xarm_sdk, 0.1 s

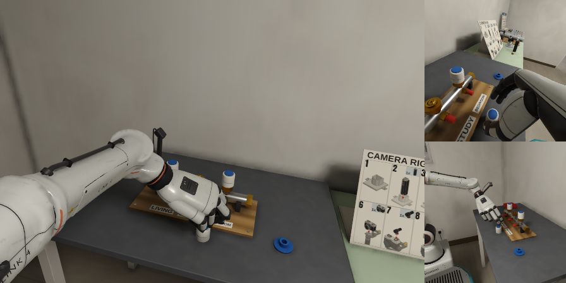R 522 -185 91, 40 -9 -91, -18 -98 1, 56, tips 21 28 177, 34 105 178, 9 105 178, -14 57 94, -30 55 85. Base. Camera -55 -201 595, 90 0 -44, 4 -100 8
arm.set_servo_cartesian([521.5, -185.5, 90.9, 179.2, -24.0, -10.2])
arm.set_gripper_position(350)
arm.move_thumb(21.0, 27.7, 176.7)
arm.move_index(33.6, 105.5, 177.6)
arm.move_middle(9.2, 104.8, 178.0)
arm.move_ring(-13.9, 56.9, 93.7)
arm.move_little(-30.3, 55.4, 84.6)
base.move(0.0, 0.0, 0.0)

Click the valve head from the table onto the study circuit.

arm.set_servo_cartesian([516.5, -186.2, 78.4, 179.5, -24.9, -12.4])
arm.move_thumb(21.2, 27.8, 176.7)
arm.move_middle(9.2, 105.2, 177.3)
arm.move_ring(-14.0, 57.0, 93.3)
arm.move_little(-29.9, 55.4, 84.6)
base.move(-0.1, -0.1, 0.0)
